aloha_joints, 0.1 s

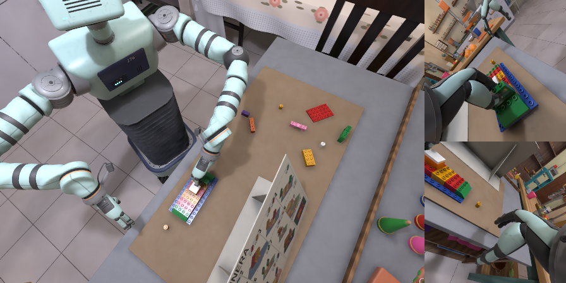R joints 79 89 -67 121 80 -70 82, 542 -290 91, 0 0 -100, 100 0 0, 76, tips 12 -5 104, 17 84 105, 4 84 105. L joints 93 41 -74 80 110 -53 -1, 601 -21 64, 2 -7 -100, -35 93 -7, 0, tips 14 -36 102, 18 -46 105, 4 -47 103. Torso joints 146. Base. Camera 833 -95 819, -38 23 -90, 63 78 -6
[1.630, 0.710, -1.286, 1.403, 1.920, -0.920, -0.010, 0.00, 0.014, -0.036, 0.102, 0.018, -0.046, 0.105, 0.004, -0.047, 0.103, 1.386, 1.554, -1.169, 2.114, 1.390, -1.220, 1.434, 0.95, 0.012, -0.005, 0.104, 0.017, 0.084, 0.105, 0.004, 0.084, 0.105, 0.146, 0.000, 0.000, 0.000]

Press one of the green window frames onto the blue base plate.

[1.634, 0.711, -1.287, 1.407, 1.920, -0.922, -0.003, 0.00, 0.019, -0.050, 0.095, 0.017, -0.036, 0.101, 0.004, -0.043, 0.101, 1.386, 1.553, -1.170, 2.113, 1.389, -1.219, 1.434, 0.95, 0.012, -0.005, 0.104, 0.017, 0.084, 0.105, 0.003, 0.084, 0.105, 0.146, 0.000, 0.000, 0.000]
